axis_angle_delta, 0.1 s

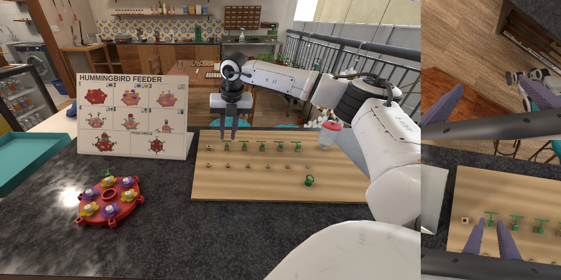R 527 -469 73, 15 -13 -98, -67 -75 0, 28. L 352 408 278, 0 0 -100, 0 -100 0, 128. Base. Head -40 34. Camera 138 -57 437, 63 -53 -56, -65 -76 0

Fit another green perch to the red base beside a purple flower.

right position: 0.0 0.0 -0.3
head: 0.1 0.0
